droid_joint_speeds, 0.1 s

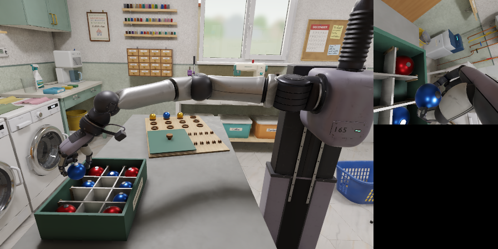R joints 79 98 93 53 -92 -47 -7, 303 -750 1003, -13 -16 -98, 77 -64 0, 28, tips 12 11 105, 12 67 105, 5 36 58, -8 35 51. Torso joints 827. Base. Camera 742 -381 1315, -93 -14 -34, -15 99 2

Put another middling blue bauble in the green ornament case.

[0.00, 0.02, 0.01, 0.03, -0.02, 0.00, 0.02, 0.84, 0.000, 0.000, 0.000, 0.000, 0.000, 0.000, 0.000, 0.000, 0.000, 0.000, 0.000, 0.000, 0.000, 0.063, 0.013, 0.00]
